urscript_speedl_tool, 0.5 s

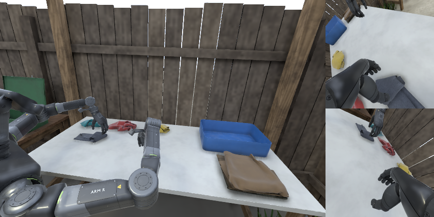R -97 528 743, 0 100 0, -45 0 89, 58, tips 15 10 124, 21 83 125, 4 83 125, -13 83 122, -28 86 109. L -459 558 981, -24 97 8, -92 -25 32, 73, tips 15 -3 125, 21 -91 126, 4 -91 126, -13 -91 121, -27 -93 108. Base. Camera 641, 1 35 94, 100 -4 0

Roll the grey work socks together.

speedl(in_tool([0.000, -0.001, 0.000, 0.00, 0.00, 0.00]), a=5) # right
rq_move(101) # right
set_thumb([0.000, 0.000, 0.000]) # right
set_index([0.000, 0.000, 0.000]) # right
set_middle([0.000, 0.000, 0.000]) # right
set_ring([0.000, 0.000, 0.000]) # right
set_little([0.000, 0.000, 0.000]) # right
speedl(in_tool([0.001, -0.023, 0.032, -0.28, 0.00, 0.02]), a=5) # left
rq_move(61) # left
set_thumb([0.000, 0.000, 0.000]) # left
set_index([0.000, 0.000, 0.000]) # left
set_middle([0.000, 0.000, 0.000]) # left
set_ring([0.000, 0.000, 0.000]) # left
set_little([0.000, 0.000, 0.000]) # left
set_base([0.000, 0.000, 0.000])
